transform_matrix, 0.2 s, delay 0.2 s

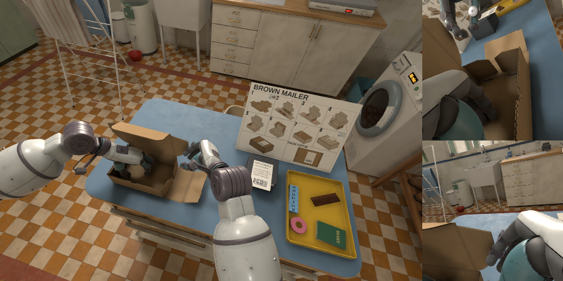R 784 -134 136, 0 69 -73, 100 1 1, 24, tips 21 36 153, 30 80 154, 6 81 155. L 732 64 23, 0 0 -100, -50 87 0, 50, tips 22 -23 153, 29 -93 155, 6 -93 154. Base. Camera 443 -298 730, 60 14 -79, 28 -96 5
right matrix: -0.019 1.000 -0.002 0.784 0.727 0.015 0.686 -0.134 0.686 0.011 -0.727 0.136; gripper: 0.024; thumb: 0.021 0.036 0.153; index: 0.030 0.080 0.154; middle: 0.006 0.081 0.155
left matrix: -0.866 -0.500 -0.003 0.732 -0.500 0.866 -0.003 0.064 0.005 -0.001 -1.000 0.023; gripper: 0.050; thumb: 0.022 -0.023 0.153; index: 0.029 -0.093 0.155; middle: 0.006 -0.093 0.154
base: 0.000 0.000 0.000

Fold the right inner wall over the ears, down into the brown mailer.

right matrix: -0.431 0.902 -0.015 0.758 0.690 0.340 0.639 -0.187 0.581 0.265 -0.769 0.117; gripper: 0.025; middle: 0.006 0.081 0.154
left matrix: -0.867 -0.499 0.000 0.732 -0.499 0.867 0.000 0.064 0.000 0.000 -1.000 0.010; gripper: 0.048; thumb: 0.020 -0.026 0.153; index: 0.030 -0.096 0.155
